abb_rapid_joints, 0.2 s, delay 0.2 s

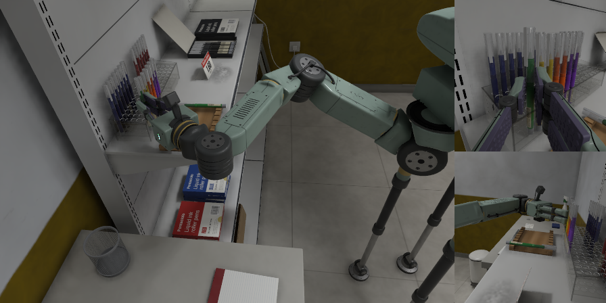R joints 36 117 -91 85 -153 108 90, 895 -114 319, 53 -85 0, -85 -53 -1, 10. Torso joints 590. Base. Camera 786 532 728, -8 -73 -68, -98 17 -7
MoveAbsJ [35.7,116.6,-91.2,85.5,-153.5,107.6,89.6], vmax, fine, tool0;
g_MoveTo 10.4;
Set_torso [589.6];
Set_base [0.0,0.0,0.0];

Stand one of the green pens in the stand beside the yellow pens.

MoveAbsJ [35.8,116.1,-91.5,85.9,-153.7,107.8,90.1], vmax, fine, tool0;
g_MoveTo 7.6;
Set_base [0.0,0.1,0.0];
